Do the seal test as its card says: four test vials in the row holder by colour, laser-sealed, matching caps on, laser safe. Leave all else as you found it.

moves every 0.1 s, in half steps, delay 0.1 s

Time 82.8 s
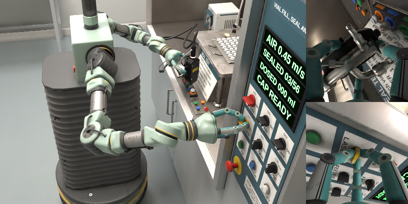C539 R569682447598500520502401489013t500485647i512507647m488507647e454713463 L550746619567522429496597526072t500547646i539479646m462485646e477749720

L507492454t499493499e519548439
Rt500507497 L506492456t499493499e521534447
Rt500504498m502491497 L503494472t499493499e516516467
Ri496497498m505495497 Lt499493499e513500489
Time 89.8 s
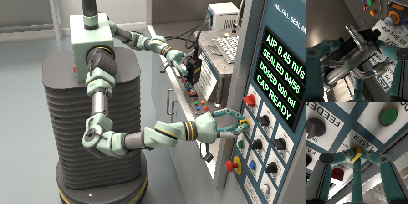C539 R569683448598500520480512597012t500485646i509509646m490507646e455716464 L551742612568523430492597525072t500547646i539479646m462485646e480757710

R493494502t500495500i505502500m496502500 L458492605492472525500t499494499e433524531
R491496502t500498500 L455492611492472527500t499493499e435502546
R476496496506500501500t500499500i503501500m497502500 L454492612491470529500t499493499i466510489e442462577
R455498491514500503500i503500500m497501500e483518502 L458494615491470529500t499494500i467509490e442432597
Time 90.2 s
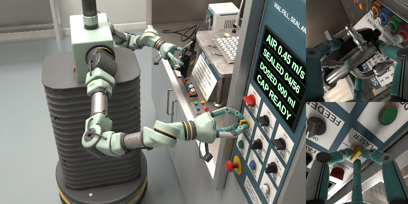C539 R568683448598500520480512597020t500480646i514511646m486509646e455717464 L544742631574530440474595515072t500547646i539478646m462485646e467761716

R437508497518502511500 L460494614492472527500t499494499i466510489e437428590
R429524512516504518500i502499500 L465494611492472525500t499494499e435438575
R438540535510504527500 L473494594492476523500t499494500i467510490e446450555
R454552553504506534500m499501500 L483494578495478521500t499494500i467511490e463458541
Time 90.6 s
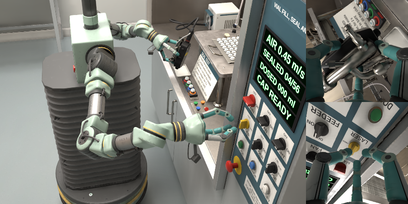C539 R559685447598504519481502598024t500480646i517511646m483510646e448721464 L537742651578540451455589502072t500547646i539477646m462486646e455750732

R477556562501506539500m499501500 L492492558495478521500t499494500i467512489e485466527
R491556564500506541500m499501500 L497492549494474523500t499494499e504472517
R500552562500506541500m500500501 L498492541492472525500t499494500i467514489e516478510
R502550562498506541500 L499494539492472527500t499494500e520476511
